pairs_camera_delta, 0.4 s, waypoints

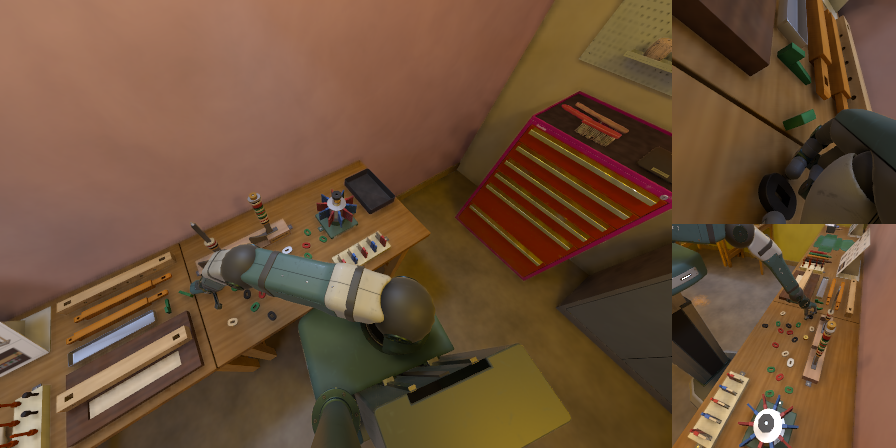R -525 271 985, -1 29 96, -100 5 -3, 20, tips 16 22 106, 17 70 107, 6 43 74. Base. Camera 978, 0 -54 -84

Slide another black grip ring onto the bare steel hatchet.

position x=+0 y=+2 z=+3 rotation rx=+0.0 ry=-0.1 rz=+0.1 grip=-7 thumb thumb_x=+1 thumb_y=+2 thumb_z=+0 index index_x=+1 index_y=-7 index_z=+0 middle middle_x=+0 middle_y=+0 middle_z=+0 | base forward=+0 left=+0 turn_left=+0.0
